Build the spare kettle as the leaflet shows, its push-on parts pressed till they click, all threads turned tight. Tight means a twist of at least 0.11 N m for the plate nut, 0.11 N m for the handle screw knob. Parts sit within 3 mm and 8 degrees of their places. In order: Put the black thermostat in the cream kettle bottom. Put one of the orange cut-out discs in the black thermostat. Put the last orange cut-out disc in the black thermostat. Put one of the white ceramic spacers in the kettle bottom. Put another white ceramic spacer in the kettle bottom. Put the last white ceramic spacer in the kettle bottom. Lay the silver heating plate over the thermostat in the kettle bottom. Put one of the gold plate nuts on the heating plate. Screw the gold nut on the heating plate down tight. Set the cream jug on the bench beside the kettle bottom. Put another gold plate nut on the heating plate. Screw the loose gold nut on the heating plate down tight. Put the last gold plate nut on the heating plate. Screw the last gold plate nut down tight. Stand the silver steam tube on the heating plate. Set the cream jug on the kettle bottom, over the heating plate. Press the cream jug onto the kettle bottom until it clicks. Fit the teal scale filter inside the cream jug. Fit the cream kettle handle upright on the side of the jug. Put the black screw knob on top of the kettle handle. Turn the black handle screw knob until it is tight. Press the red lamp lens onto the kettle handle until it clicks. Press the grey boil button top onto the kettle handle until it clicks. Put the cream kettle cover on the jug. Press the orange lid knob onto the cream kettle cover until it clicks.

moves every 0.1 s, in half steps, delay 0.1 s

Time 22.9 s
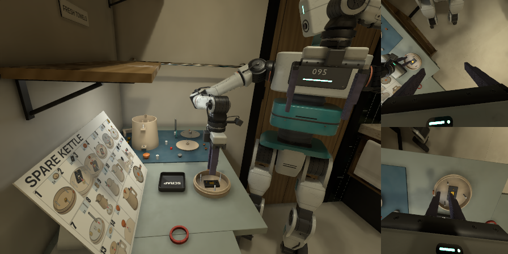C521 R527604412499600500509500400027e516548483 L591534380500600500591500460128e664484374

R498496618500504498500
R498498622502504498500
R498498620502504498500
R500496614502504498500
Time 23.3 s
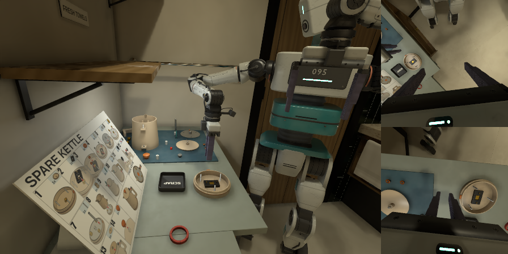C521 R526603438499600499506500400027e511532508 L591534380500600500591500460128e664484374

R497494610502504498500e516308547
R496496614500504500500e538324532
R496496618500506500500e553350527
R498496616
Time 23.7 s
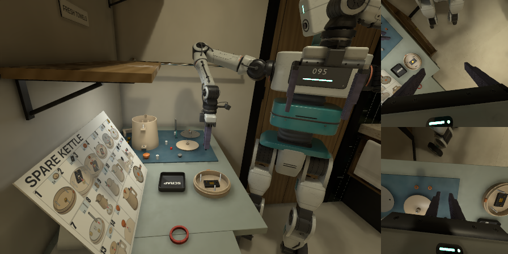C521 R526603463499600500503500400027e515493520 L591534380500600500591500460128e664483374

R497498604500504498500
R496510582
R497524556502502498500
R497530528
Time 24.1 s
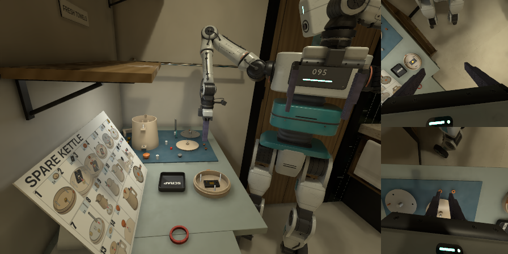C521 R525604483500600499500499400027e526473523 L591534380500600500591500460128e664484374

R500526508
R500514502
hold
R500500500
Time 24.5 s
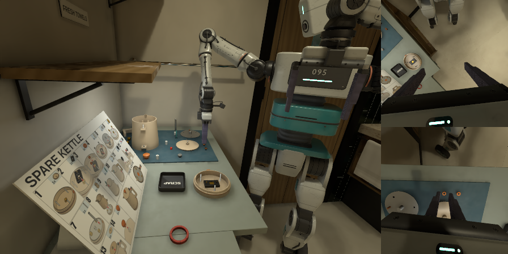C521 R525608485500600500500500400027e524476523 L591534380500600500591500460128e664484374

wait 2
R500502500
R502508500
R504516502
R504518502
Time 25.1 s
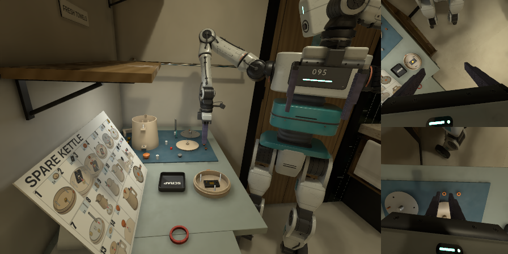C521 R525609485500600500500500400027e523477523 L591534380500600500591500460128e664484374

R500514500498502502500
R500508500
R500504500500500500473
hold
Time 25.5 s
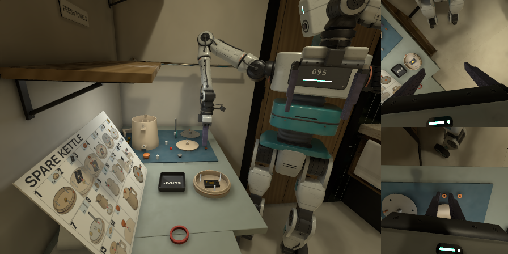C521 R526612486499600499499499400027e522480524 L591534380500600500591500460128e664484374

hold
hold
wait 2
R500498500
R500488500
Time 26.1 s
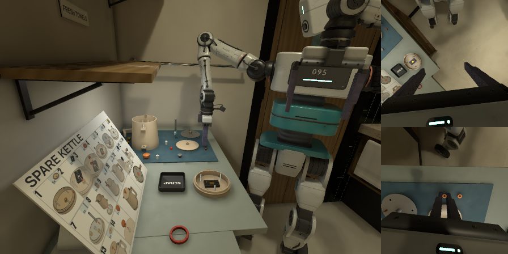C521 R526612485500600500499500400014e521480524 L591534380500600500591500460128e664484374

R500476498
R499462486
R498456468500498500500
R499470440500496500500
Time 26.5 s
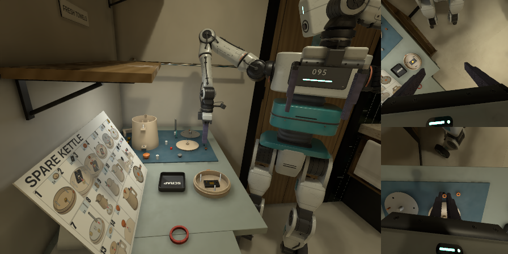C521 R526607484500600500499500400014e524475523 L591534380500600500591500460128e664484374

R496488412500496500500
R493498394500496500500
R494500384500496500500
R496500382498496500500
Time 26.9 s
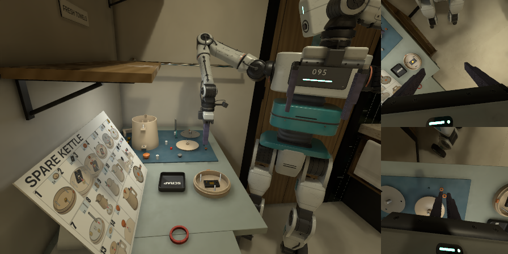C521 R525603467500600500502500400014e518484521 L591534380500600500591500460128e664484374

R494500382
R492500382498496502500e481684447
R492500382500496502500
R494500378500496502500e505632392
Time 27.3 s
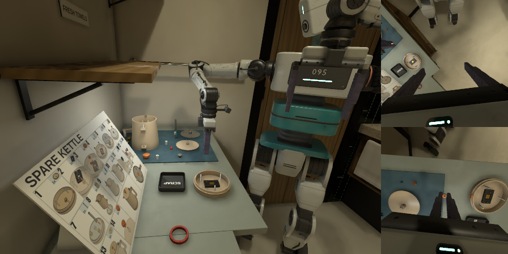C521 R524603441501600500504500400014e511520514 L591534380500600500591500460128e664483374

R496500380500496500500
R496498384500494502500
R497502392498494502500
R498514414
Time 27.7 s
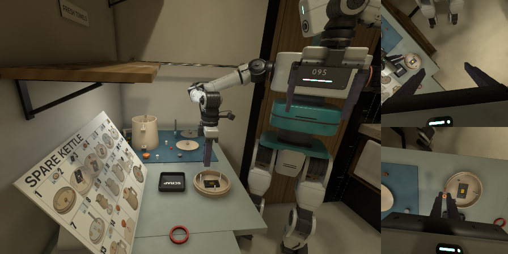C521 R522602415501600501508501400014e513543489 L591534380500600500591500460128e664484374

R497524440498498502500
R498530468
R499530488
R500520500
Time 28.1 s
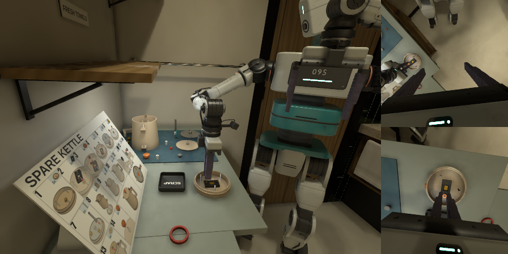C521 R522606401500600501509501400014e517548475 L591534380500600500591500460128e664484374

hold
hold
hold
hold
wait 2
